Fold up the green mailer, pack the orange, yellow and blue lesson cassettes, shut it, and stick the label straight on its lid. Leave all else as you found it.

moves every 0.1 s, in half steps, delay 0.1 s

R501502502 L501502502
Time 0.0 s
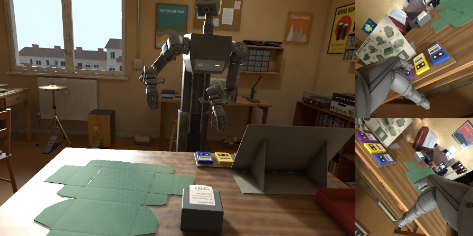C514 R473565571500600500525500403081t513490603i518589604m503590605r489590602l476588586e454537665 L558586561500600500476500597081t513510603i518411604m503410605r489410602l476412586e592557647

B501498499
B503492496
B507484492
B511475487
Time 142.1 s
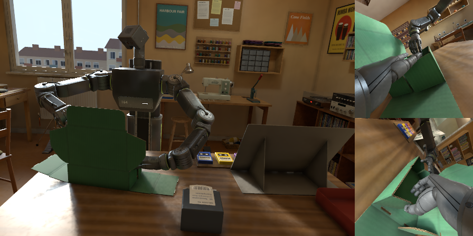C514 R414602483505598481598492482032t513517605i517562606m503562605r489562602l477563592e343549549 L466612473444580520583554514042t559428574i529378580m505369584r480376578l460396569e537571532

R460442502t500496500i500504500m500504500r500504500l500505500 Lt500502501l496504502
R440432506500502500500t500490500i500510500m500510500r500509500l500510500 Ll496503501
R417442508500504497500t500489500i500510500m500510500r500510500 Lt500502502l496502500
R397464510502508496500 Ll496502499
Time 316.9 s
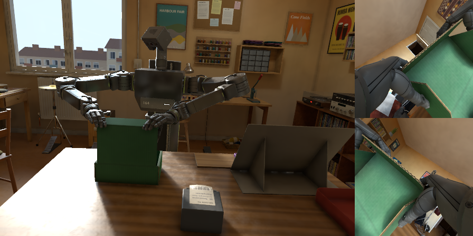C514 R432569466533571438533429437081t512489603i518589604m504590605r489590602l476588586e358544564 L479569465463571440538570560081t513510603i518411604m503410605r489410602l476412586e570524527

hold
Lt504498500
R498502504t502501501
R502504513496500501500 L500504514496498501500t504498500
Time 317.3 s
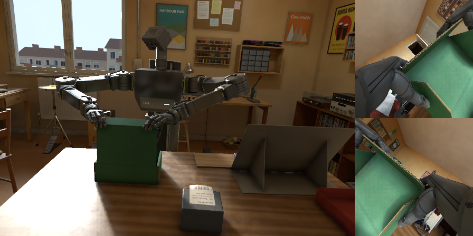C514 R432569466533571438533429438081t513489603i518589604m504590605r489590602l476588586e358544564 L479569465463571440538570560081t514510603i518411604m503410605r489410602l476412586e570524527

R507510527490498500500 L506508530491498501500t504498500
R508514536486498500500 L506512540484498502500
R506514540480498500500 L503512542481498501500
R502512538478500501500e502548516 L499512540478498501500t503499501
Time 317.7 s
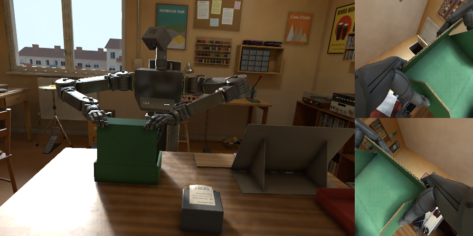C514 R433570469533568435534427441081t512490603i518589604m504590605r489590602l476588586e358547566 L480570468463568437537573557081t515507603i518411604m503410605r489410602l476412586e571526528

R501516539477500499500e501546519 L496512540478498501500t502499501
R500518537480500500500e503544518 L495516538478500501500t501498500
R501522536482500498500e504546517 L497520537481500501500t500499500e499528496
R498526538487500499500 L498524538
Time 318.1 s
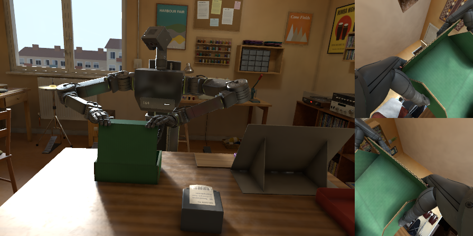C514 R434572476533559426535420451081t513490603i517590604m504590605r489590602l476588586e356556573 L480571475463559428537580547081t515506603i517411604m503410605r489410602l476412586e572533528

R497530544494500499500 L503528545496500501500t501499500
R494532546503500500500t502500500i501497501 L505528548503500500500e520538515
R494532546509500499500 L506530547509500499500i500503501e526538519
R489536550516500498500i500494502 L510534549516500498500i500505502e524528520
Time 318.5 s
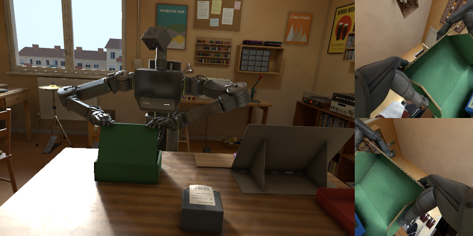C514 R434575483533556424534418454081t514490603i518592603m504590605r489590602l476588586e355559578 L481575482463556426536582544081t514506603i518408603m503410605r489410602l476412586e574538529

R486544556522500499500 L514542554523500498500i500505502e527516520
R483550559527500500500i499495502 L513546557527500500500t501500500i500506502e523510518
R485550558530500501500 L511548556530500501500e524516520
R484522529524500500500 L511522529524500500500i499504501e526508523
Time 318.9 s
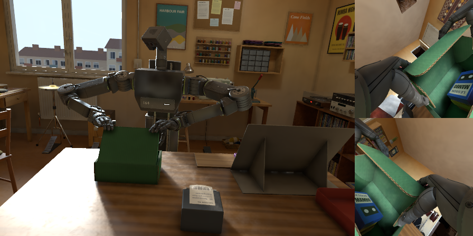C514 R432581491533564430534423446081t514490603i518589604m504590605r489590602l476588586e353556583 L483581489463564433537577553081t514506603i518411604m503410605r489410602l476412586e576540531

R480486492t499500500 L513484493t500500501e531492527
R475460461509498499500 L518456460507500500500t499503501i500499500e534470527
R470448448506500498500 L522446448504500499500t498503500i500497499
R468450444507500500500t499500500 L525446443507500500500t498503499
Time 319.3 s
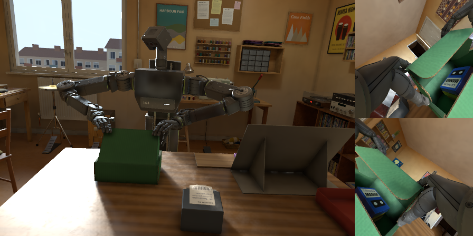C514 R429580491534571439534430437081t514490603i518587605m504590605r489590602l476588586e351550583 L486580489463571440537570561081t514508604i518413605m503410605r489410602l476412586e581538535

R466448446507500500500i500500499 L527448444509500499500
R453442455512500499500i500501499 L541438451512500499500
R436430469517500500500i500503499 L559428465516500498500t500501500
R438438485514500500500 L556436482514500500500e542452556
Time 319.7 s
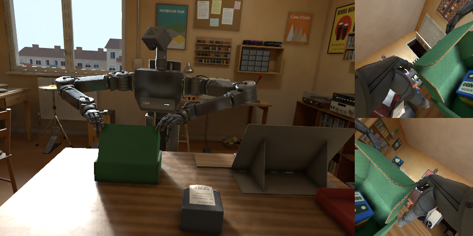C514 R423571482534575443534434433081t513490603i517585606m504590605r489590602l476588586e351540580 L492571480464575445538566565081t512510603i518411604m503410605r489410602l476412586e587530541

R459458497 L535458497
R481482501
hold
hold
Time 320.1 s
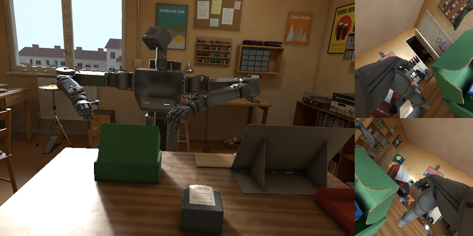C514 R417565481534577447534437430081t513490603i518589604m504590605r489590602l476588586e350533582 L498564479464578449538563568081t513511603i518411604m503410605r489410602l476412586e590526545

hold
hold
hold
R498500504
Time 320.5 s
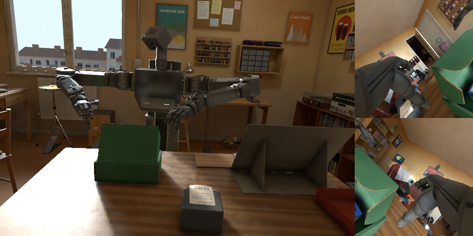C514 R417564480534577447534437430081t513490603i518589604m504590605r489590602l476588586e350533582 L498564479464578449538563568081t513511603i518411604m503410605r489410602l476412586e590526545

L500502503
R498500504 L500502503
hold
hold
hold
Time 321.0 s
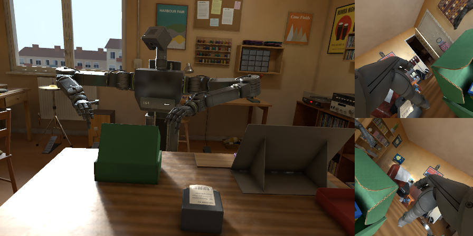C514 R417564481534577447534437430081t513490603i518589604m504590605r489590602l476588586e350533582 L498564479464578449538563568081t513511603i518411604m503410605r489410602l476412586e590526546

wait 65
R513494501513500505500t500501500i500498500m500498500r500498500l500499501 L501510504513492505500
R527486500528502512500t500507501i500493501m500492500r500493500l500495503 L503520508526486509500
R538478498537502518500t500512501i500488501m500487500r500488500l500491504e551356434 L507526510535482514500
R536476499542502521500t500508500i500493500m500488500r500489500l500491504e573340433 L507528510538482515500
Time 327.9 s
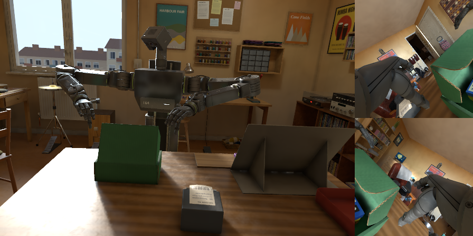C514 R419564480533581452535442427081t513492604i518586605m504587605r489587603l476586587e352527579 L499566479464580452534559573081t513511603i518411604m503410605r489410602l476412586e590526545

R533476498542504521500t500506500i500495500m500495500r500496500l500493503e593334438 L508528511539482514500
R530472498541504520500t500502500i500499500r500496500e603352441 L507528510539480514500
R532472497541506520500t500508501i500495501m500498500e593394444 L507530510538480512500
R538474498541504520500t500503500i500497500r500499500e573444443 L507530510538480512500
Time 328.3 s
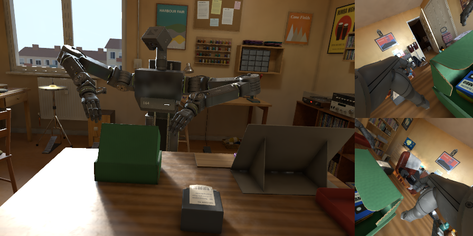C514 R425560480522594473539466415064t513501604i517577605m504577605r489578603l477577591e363502571 L500571481461586467521543588081t513511603i518411604m503410605r489410602l476412586e589524545

R547478501543502519500t500506500i500497500m500498500r500499500e558482437 L504532509538482512500
R551480503543500519500t500499500i500500499e556498431 L503534510539482514500
R560482501542500517500i500501500e566502424 L498538511539482514500
R569482500542500517500i500501500 L493542510539480514500
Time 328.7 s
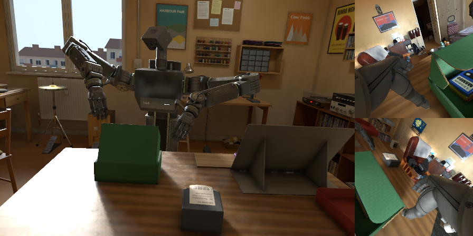C514 R432556480509600499540495408056t513506605i517574605m504575605r489575602l477576591e375495561 L501577483456588484506521598081t513511603i518411604m503410605r489410602l476412586e588523543

R589488501535500514500 L474552509533482511500
R607496502528502512500 L454562508526486509500e458510451
R616510504517502507500 L443562509516492506500
R609524508 L441556507
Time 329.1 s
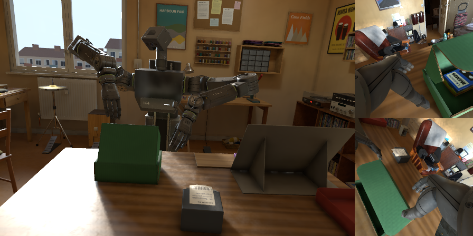C514 R445553480502599517539515409058t513504605i517575605m504575605r489575602l477576591e386494552 L498584484452587495497504600081t513511603i518411604m503410605r489410602l476412586e584524539

R577540511e571502459 L450550506
R542552517e545508470 L459548505
R512544513e525510480 L473542504500500500500
Re516512484 L485536503
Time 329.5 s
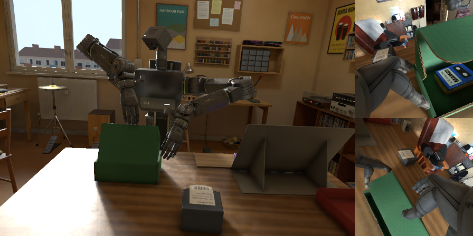C514 R460559481500598521538520410058t513504605i517575605m504575605r489575602l477576591e397492546 L490593484451587498495500600081t513511603i518411604m503410605r489410602l476412586e576528531

L495522503
hold
hold
hold
